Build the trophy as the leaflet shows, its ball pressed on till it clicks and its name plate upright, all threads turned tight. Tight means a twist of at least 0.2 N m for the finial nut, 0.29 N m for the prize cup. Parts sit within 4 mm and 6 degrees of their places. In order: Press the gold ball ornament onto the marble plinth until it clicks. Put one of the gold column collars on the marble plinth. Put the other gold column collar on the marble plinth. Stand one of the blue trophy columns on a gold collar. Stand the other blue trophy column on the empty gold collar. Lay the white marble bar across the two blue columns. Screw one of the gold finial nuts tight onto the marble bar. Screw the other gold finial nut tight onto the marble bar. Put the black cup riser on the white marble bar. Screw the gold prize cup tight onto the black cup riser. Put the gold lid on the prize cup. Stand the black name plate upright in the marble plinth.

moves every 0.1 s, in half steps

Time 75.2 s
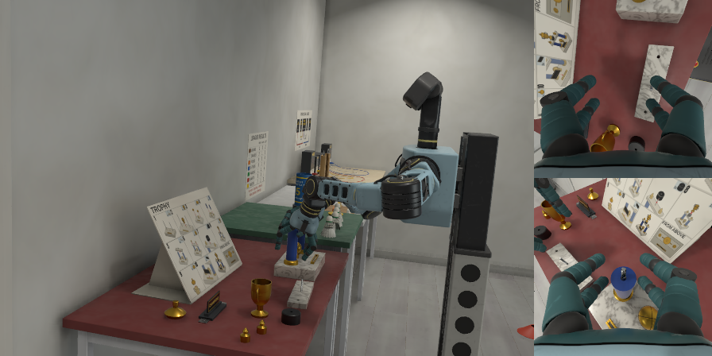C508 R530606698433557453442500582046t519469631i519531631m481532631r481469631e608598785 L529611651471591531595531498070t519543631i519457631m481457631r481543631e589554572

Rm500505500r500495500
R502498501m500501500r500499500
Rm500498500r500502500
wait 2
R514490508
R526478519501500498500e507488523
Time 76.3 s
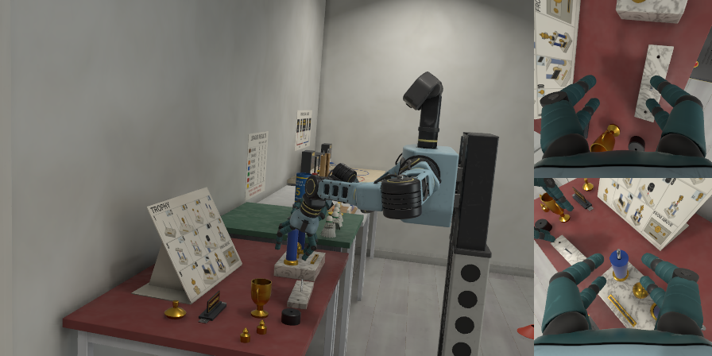C508 R539597708437567460447500585049t519468631i519532631m481533631r481467631e608593790 L529611651471591531595531498070t519543631i519457631m481457631r481543631e589554572

R554440602529518469500
R545446613529516469500
R536454621527516472500
R530460627525516475500
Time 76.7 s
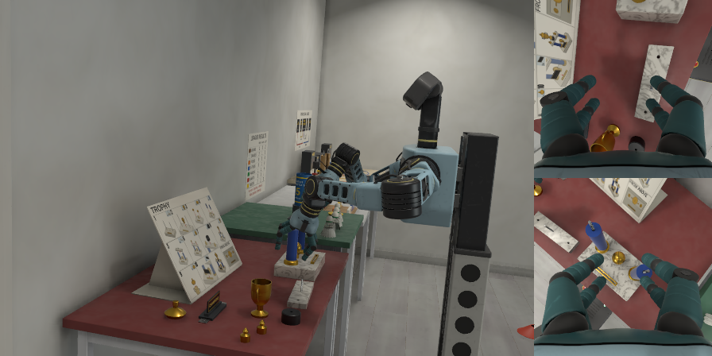C508 R546588728446581478455494589049t519468631i519532631m481533631r481467631e606585797 L529611651471591531595531498070t519543631i519457631m481457631r481543631e589554572

R524468628521514478500e530448554
R520472630520514479500e544434562
R518476631518516483500e557434564
R515480634517518484500
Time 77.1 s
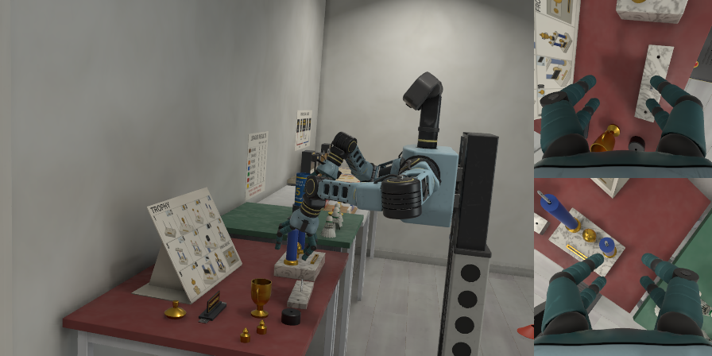C508 R549584750454588492462489592049t519468631i519532631m481533631r481467631e613574807 L529611651471591531595531498070t519543631i519457631m481457631r481543631e589554572

R515484634515518488500
R515486634515520491500
R516486633513522494500
R516486633513524494500
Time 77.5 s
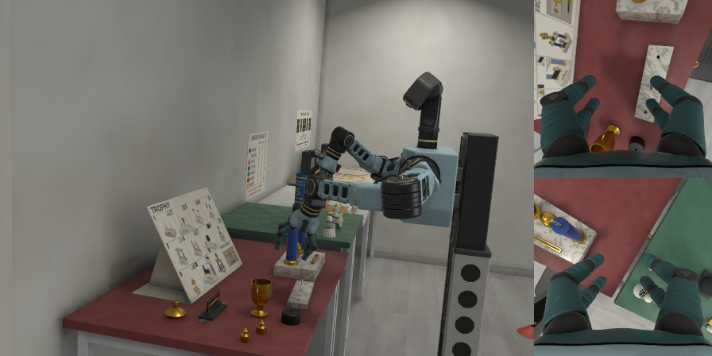C508 R551582774458591504472483595049t519468631i519532631m481533631r481467631e625567814 L529611651471591531595531498070t519543631i519457631m481457631r481543631e589554572

R519484629514524497500
R520484623514526497500
R519486601513524498500
R515488578511520497500
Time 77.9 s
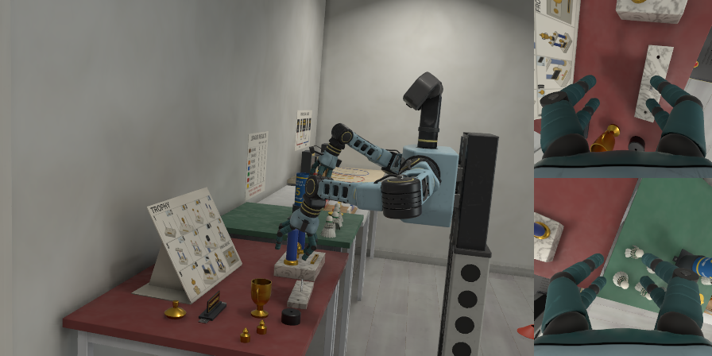C508 R554579794461591516485477596049t519468631i519532631m481533631r481467631e637560818 L529611651471591531595531498070t519543631i519457631m481457631r481543631e589554572

R511492547508512498500
hold
hold
hold
hold
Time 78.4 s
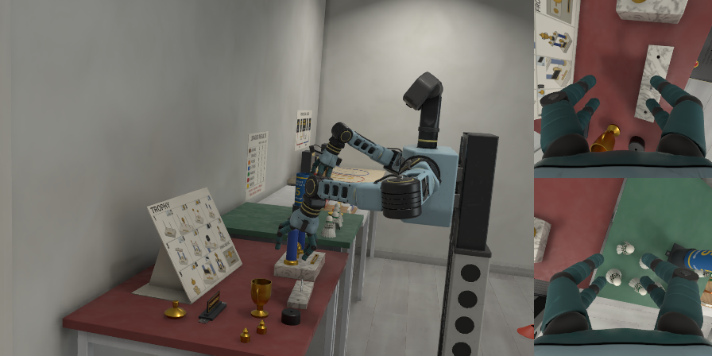C508 R555579798463591520489475596049t519468631i519532631m481533631r481467631e639558818 L529611651471591531595531498070t519543631i519457631m481457631r481543631e589554572

hold
hold
R501500498
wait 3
R501494498e496496500 L502496501
R501484498e497484501 L502484501e497486501
R503466499e497470501 L502466501e497470501
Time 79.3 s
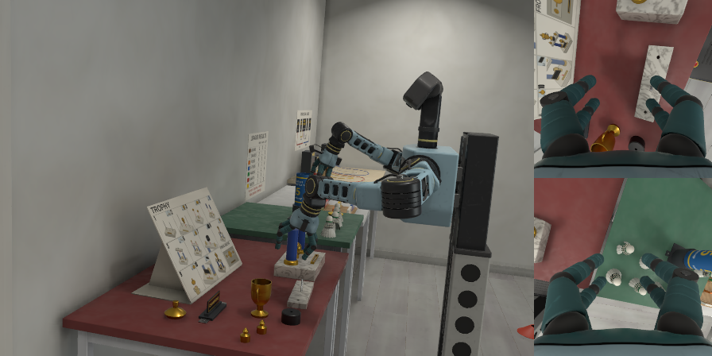C508 R554578798463591520489474596049t519468631i519532631m481533631r481467631e638558818 L529610651471591531595531498070t519543631i519457631m481457631r481543631e589554572

R503448499e494462499 L501448498e500458500
R503444499e494456499 L501444498e500454500
R503444499e496452500 L503444499e499450502
R503448499e497448501 L503446499e497448501
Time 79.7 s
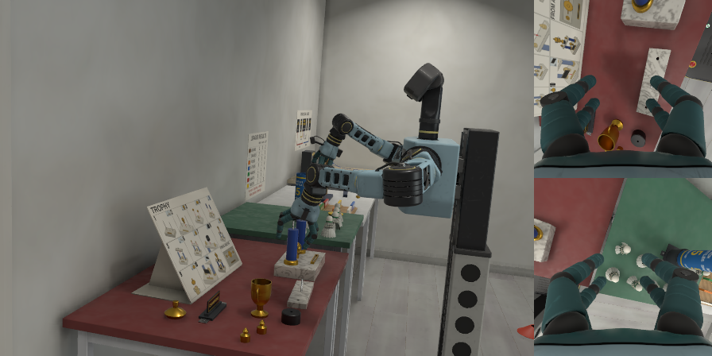C508 R555569798463591520489475596049t519468631i519532631m481533631r481467631e638550818 L529601651471591531595531498070t519543631i519457631m481457631r481543631e589546572

R503450499e497454501 L503450499e499452502
R503456499e497458501 L501456498e499458502
R501460498e498464499 L503462499500502500500e497464501
R501462498e498462499 L503464499e497464501
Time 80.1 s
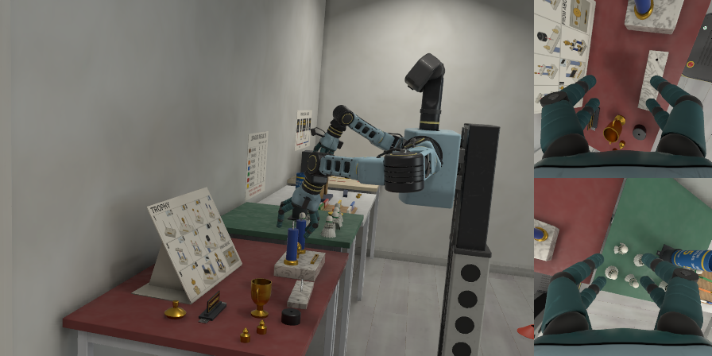C508 R555561798463591520489474596049t519468631i519532631m481533631r481467631e638543818 L529593651471591531595531497070t519543631i519457631m481457631r481543631e589538571

R503464499e500460500 L502464501e497462501
R503474499e506462499 L500474500e497466501
Re503476499
hold
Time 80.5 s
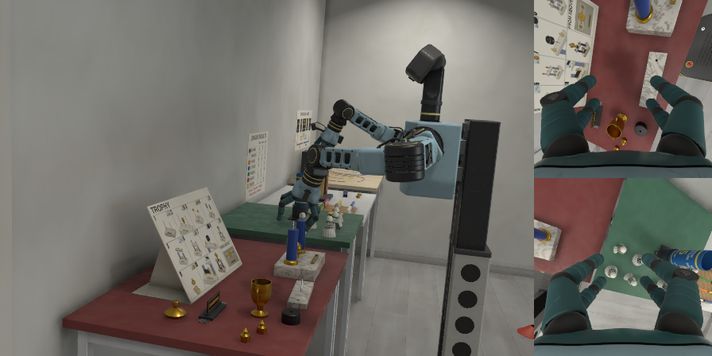C508 R555556798463591520489474596049t519468631i519532631m481533631r481467631e639536818 L529589651472591531595531497070t519543631i519457631m481457631r481543631e589532572

hold
hold
L508522498493502500500
L513550498485504498500
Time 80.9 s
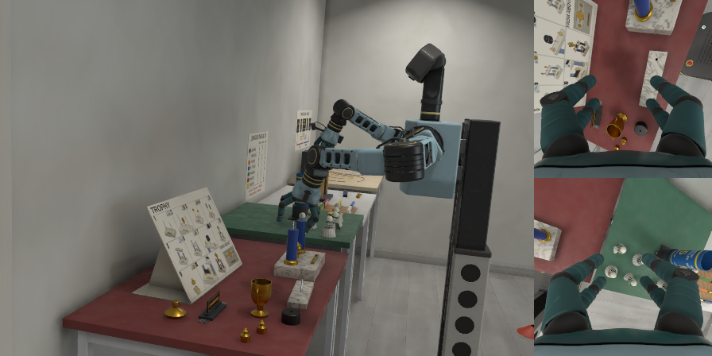C508 R555556798463591520489475596049t519468631i519532631m481533631r481467631e639536818 L529591651472591529595531496070t519543631i519457631m481457631r481543631e589532572

L518586497478504493500
L520610494476506490500
L524626491475506484500
L527630491473506479500
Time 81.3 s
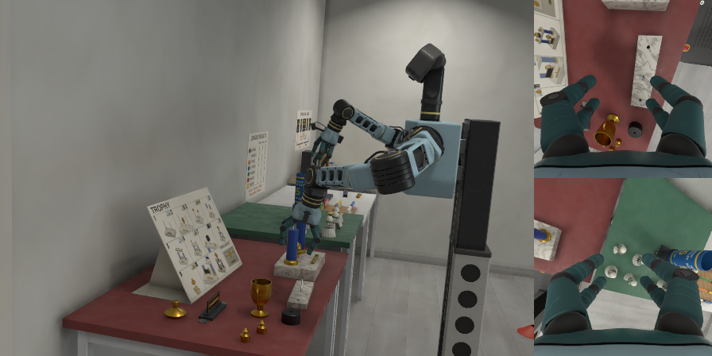C508 R555556798463591520489475596049t519468631i519532631m481533631r481467631e639536818 L533610650480596517597522488070t519543631i519457631m481457631r481543631e583540575

L529628492474504474500
L528624494475504473500
L522604495478504475500
L517580496482504479500
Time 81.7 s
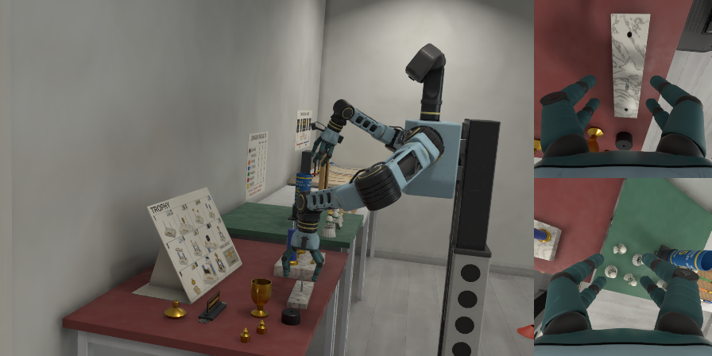C508 R555556798463591520489474596049t519468631i519532631m481533631r481467631e639536818 L537631648496600503599504484070t519543631i519457631m481457631r481543631e576551583

L511546497489502488500
hold
hold
hold
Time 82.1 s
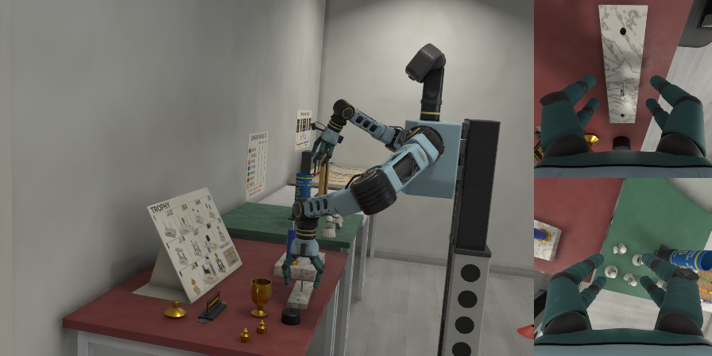C508 R555556798463591520489475596049t519468631i519532631m481533631r481467631e639536818 L538635648500600500599500483070t519543631i519457631m481457631r481543631e575554586

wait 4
L499500497
hold
hold
hold
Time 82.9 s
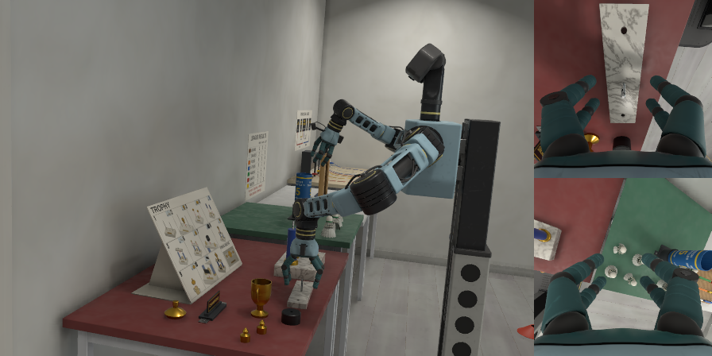C508 R555556798463591520489475596049t519468631i519532631m481533631r481467631e639536818 L538635648500600500599500483070t519543631i519457631m481457631r481543631e575554586

L500512500
L502526501
L503536499
L503538499
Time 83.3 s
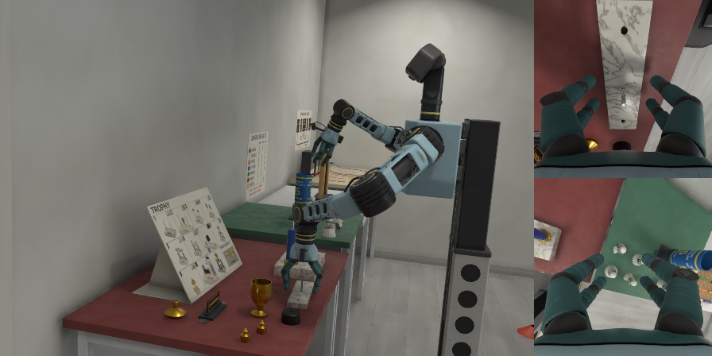C508 R555556798463591520489475596049t519468631i519532631m481533631r481467631e639536818 L538639648500600500599500483070t519543631i519457631m481457631r481543631e574556587

L501532498
L501524498
L503514499
hold
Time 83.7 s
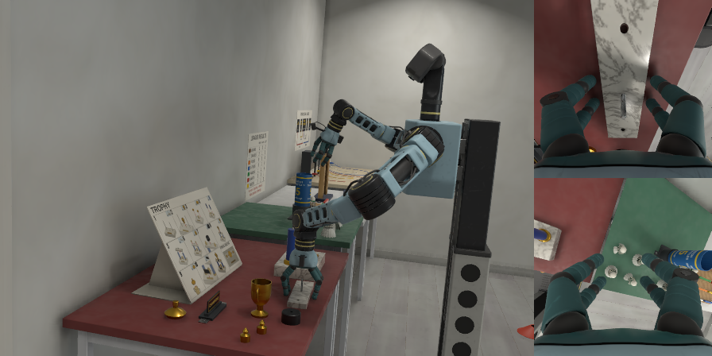C508 R555556798463591520489475596049t519468631i519532631m481533631r481467631e639536818 L538644648500600500599500483070t519543631i519457631m481457631r481543631e574557588

hold
hold
Lt500494500i500506500m500506500r500494500
Lt500488500i500512500m500512500r500488500
Lt500488500i500512500
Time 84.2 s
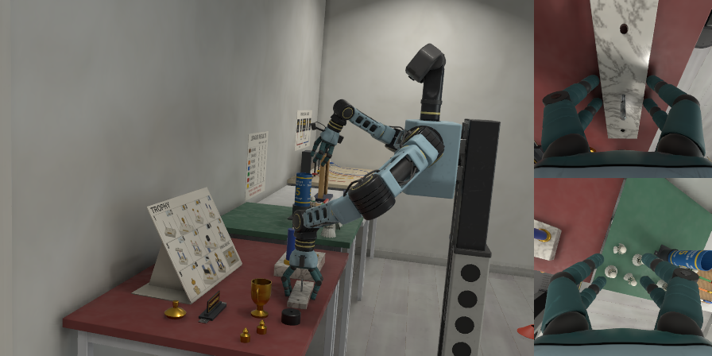C508 R555556798463591520489475596049t519468631i519532631m481533631r481467631e639536818 L538644648500600500599500483056t519536631i519463631m481463631r481536631e574558588

Lt500497500i500506500m500505500r500495500
Lt500489497i500519496m500518496r500481496
Lt500478494i500535489m500534489r500466489
L501496498t500472491i500542483m500542483r500458483
L501486498t500474492i500539485m500538485r500461485
L502468501t500477494i500536487m500536487r500464487
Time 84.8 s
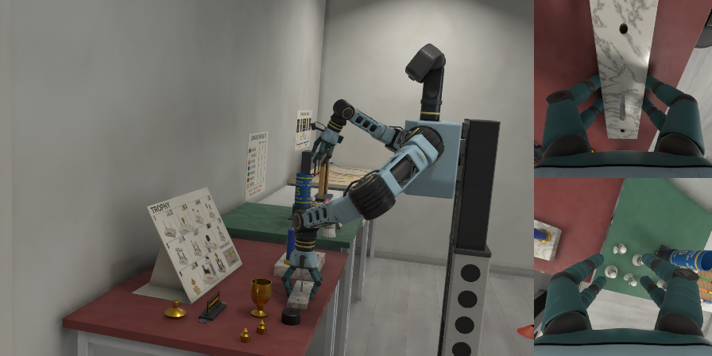C508 R554556798463591520489475596049t519468631i519532631m481533631r481467631e639536818 L538644648500600500599500483049t519532630i519467631m481467631r481533631e574557588

L504440509500502500500t500479495i500534489m500534489r500466489
L510416522500506500500t500480495i500532490m500532490r500468490
L519394542500508500500t500481495i500531490m500531490r500469490
L525386562500508500500t500482496m500530491r500470491
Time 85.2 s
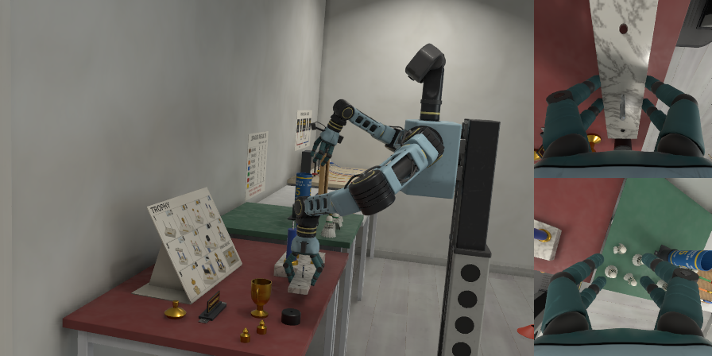C508 R555556798463591520489474596049t519468631i519532631m481533631r481467631e639536818 L539631651500600500598500481050t519533630i519467631m481467631r481533631e574554587

L530386580500508500500i500530491m500529491r500471491
L535394592498508499500
L537404600498508499500
L537412608500508500500
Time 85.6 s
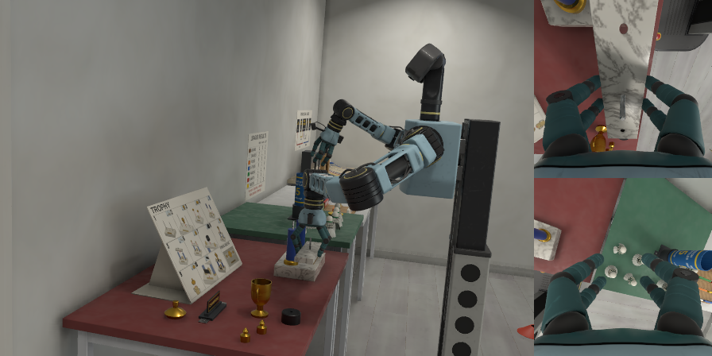C508 R555556798463591520489474596049t519468631i519532631m481533631r481467631e639536818 L544613666500600499597500476050t519533630i519467631m481467631r481533631e567554593

L536422617
L533430622
L528440626
L521448629501498498500e454488631
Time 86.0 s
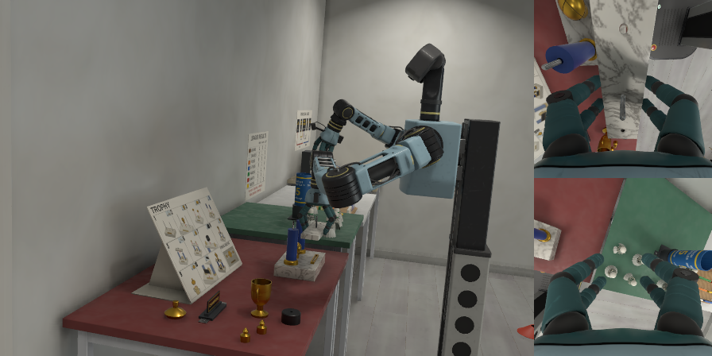C508 R555556798463591520489474596049t519468631i519532631m481533631r481467631e639536818 L549601687500600499597500474050t519533630i519467631m481467631r481533631e557556612

L507454629e459472630
L496458624502496501500e471468623
L487466605502496501500e483474603
L484474579502496501500
